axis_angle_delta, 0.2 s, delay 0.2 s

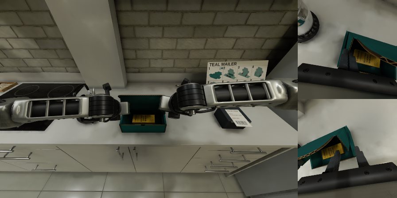R 430 -85 990, 55 9 -83, -9 -98 -17, 40. L 455 135 960, 63 0 -78, 5 -100 4, 2. Base. Head 0 41. Camera 124 0 1326, 75 0 -66, 0 -100 0

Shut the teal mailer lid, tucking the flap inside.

right position: -0.5 -4.0 2.1; rotation: 0.82 0.56 -0.13 38.6
left position: 0.1 0.0 0.0; rotation: -0.66 0.22 0.72 0.1; gripper: 0.0
base: 0.0 0.0 0.0
